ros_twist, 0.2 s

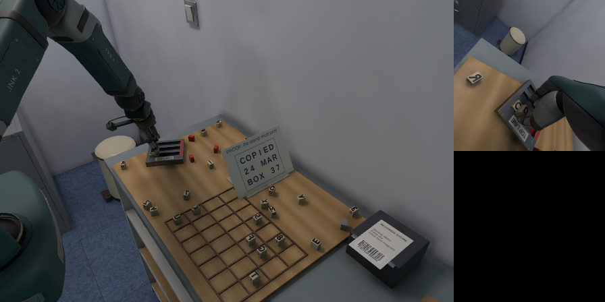R 479 389 55, 10 -27 -96, 42 88 -21, 9, tips 15 29 125, 16 61 126, 7 44 72. Base. Camera 207 -482 655, 43 69 -58, 82 -57 -6

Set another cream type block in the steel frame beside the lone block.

twist: {linear: {x: 0.000, y: 0.005, z: -0.006}, angular: {x: 0.07, y: -0.06, z: 0.00}}
gripper: {position: 0.000}
thumb: {thumb_x: 0.000, thumb_y: 0.000, thumb_z: 0.000}
index: {index_x: 0.000, index_y: 0.000, index_z: 0.000}
middle: {middle_x: 0.000, middle_y: 0.000, middle_z: 0.000}
cmd_vel: {linear: {x: 0.000, y: 0.000}, angular: {z: 0.00}}
